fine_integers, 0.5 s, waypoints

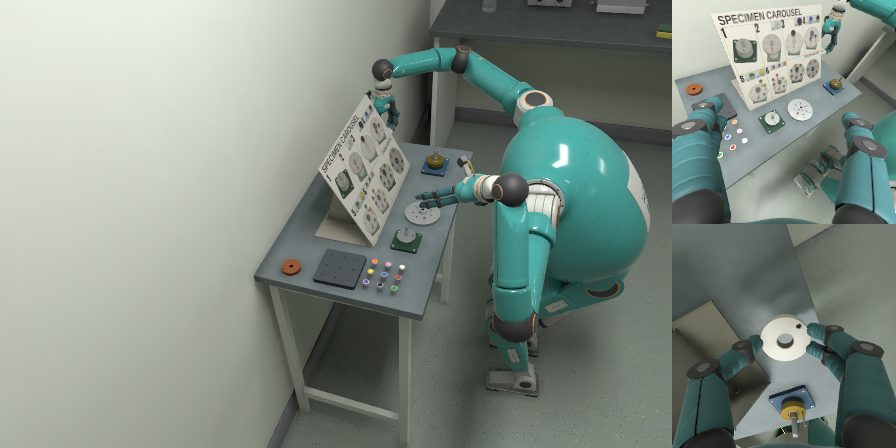R 582 -254 78, 0 -2 -100, -44 -90 2, 47, tips 0 -32 145, 12 32 146, -12 32 146. L 301 300 298, 61 -60 -52, -66 -75 9, 126, tips 0 75 145, 12 -74 147, -12 -74 147. Base. Camera 205 1354 1143, 26 -69 -67, -96 -28 -8
58224,-25373,7755,30423,-7120,-8,4651,0,-3150,14481,1151,3215,14614,-1152,3207,14610,30096,30012,29778,22908,-7951,12273,12610,0,7515,14544,1151,-7410,14652,-1152,-7410,14652,0,0,0

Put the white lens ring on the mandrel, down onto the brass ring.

42646,-18913,10090,27970,-13847,-71,3153,0,-473,13588,1151,1040,14033,-1152,934,14024,30062,29960,29791,22911,-7956,12274,12610,0,7516,14544,1151,-7410,14652,-1152,-7410,14652,-3,-4,2
